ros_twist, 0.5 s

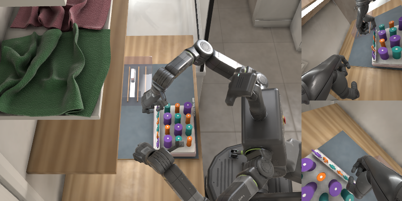R 571 14 977, -31 -4 -95, 92 23 -31, 4, tips 18 33 106, 18 61 108, 6 43 74, -10 40 66, -22 39 60. L 566 272 1025, 0 0 -100, -71 71 0, 27, tips 16 -18 107, 16 -76 108, 6 -43 74, -10 -40 66, -21 -39 60. Base. Camera 438 837 2328, 10 -54 -83, -99 -14 -3

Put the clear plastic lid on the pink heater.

right_twist: {linear: {x: 0.000, y: 0.002, z: 0.000}, angular: {x: 0.00, y: 0.00, z: 0.00}}
right_gripper: {position: 0.004}
right_thumb: {thumb_x: 0.000, thumb_y: 0.000, thumb_z: 0.000}
right_index: {index_x: 0.000, index_y: 0.000, index_z: 0.000}
right_middle: {middle_x: 0.000, middle_y: 0.000, middle_z: 0.000}
right_ring: {ring_x: 0.000, ring_y: 0.000, ring_z: 0.000}
right_little: {little_x: 0.000, little_y: 0.000, little_z: 0.000}
left_twist: {linear: {x: 0.000, y: 0.002, z: 0.000}, angular: {x: 0.00, y: 0.00, z: 0.00}}
left_gripper: {position: 0.027}
left_thumb: {thumb_x: 0.000, thumb_y: 0.000, thumb_z: 0.000}
left_index: {index_x: 0.000, index_y: 0.000, index_z: 0.000}
left_middle: {middle_x: 0.000, middle_y: 0.000, middle_z: 0.000}
left_ring: {ring_x: 0.000, ring_y: 0.000, ring_z: 0.000}
left_little: {little_x: 0.000, little_y: 0.000, little_z: 0.000}
cmd_vel: {linear: {x: 0.005, y: -0.005}, angular: {z: 0.246}}
